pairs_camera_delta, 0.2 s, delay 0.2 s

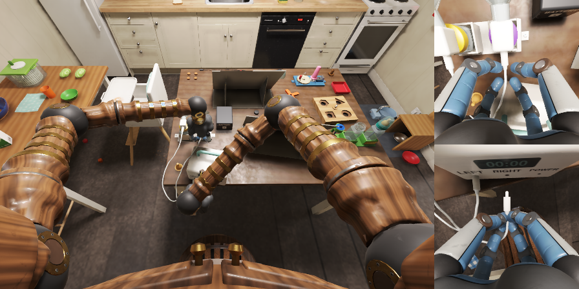R -75 250 897, 7 21 98, 54 82 -21, 0, tips 0 -7 179, 10 1 179, 0 11 180, -10 2 181. L -81 -51 1001, 0 35 94, 75 -62 23, 27, tips 0 24 179, 25 0 178, 0 -23 179, -22 0 179. Base. Head 0 57. Camera 938, 0 -54 -84

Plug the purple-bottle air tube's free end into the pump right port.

R: position x=+0 y=+0 z=+0 thumb thumb_x=+0 thumb_y=+26 thumb_z=-18 index index_x=-36 index_y=-1 index_z=-28 middle middle_x=+0 middle_y=-39 middle_z=-29 ring ring_x=+40 ring_y=-2 ring_z=-31 | L: position x=+0 y=+2 z=-2 grip=-1 thumb thumb_x=+0 thumb_y=-1 thumb_z=+0 index index_x=-3 index_y=+0 index_z=+1 middle middle_x=+0 middle_y=+0 middle_z=+0 ring ring_x=+0 ring_y=+0 ring_z=+0 | base forward=+0 left=+0 turn_left=+0.0 | head pan=-0.1 tilt=+0.0
